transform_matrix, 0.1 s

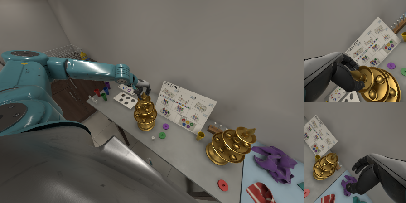R 410 -346 492, 0 0 -100, 98 20 0, 42, tips 15 18 124, 24 75 125, 7 75 125. L 422 350 333, -1 0 -100, -99 10 1, 39, tips 15 -20 125, 24 -73 125, 7 -74 125. Base. Head 35 47. Camera 81 46 775, 55 39 -74, 58 -82 0
right matrix: -0.204 0.979 0.001 0.410 0.979 0.204 0.002 -0.346 0.002 0.001 -1.000 0.492; gripper: 0.042; thumb: 0.015 0.018 0.124; index: 0.024 0.075 0.125; middle: 0.007 0.075 0.125
left matrix: -0.102 -0.995 -0.012 0.422 -0.995 0.102 0.002 0.350 -0.001 0.012 -1.000 0.333; gripper: 0.039; thumb: 0.015 -0.020 0.125; index: 0.024 -0.073 0.125; middle: 0.007 -0.074 0.125
base: 0.000 0.000 0.000
head: 0.613 0.829

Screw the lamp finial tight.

right index: 0.024 0.076 0.125
left matrix: 0.311 -0.950 -0.006 0.424 -0.950 -0.311 0.003 0.350 -0.005 0.004 -1.000 0.334; index: 0.024 -0.074 0.125
head: 0.611 0.829
